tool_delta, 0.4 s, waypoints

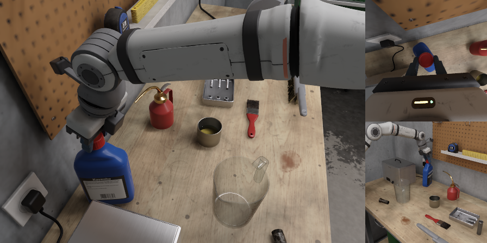R -179 423 363, -31 94 16, 44 0 90, 38. Camera 1546, 0 72 70, 100 0 0

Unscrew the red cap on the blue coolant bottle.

R500500501500500500528
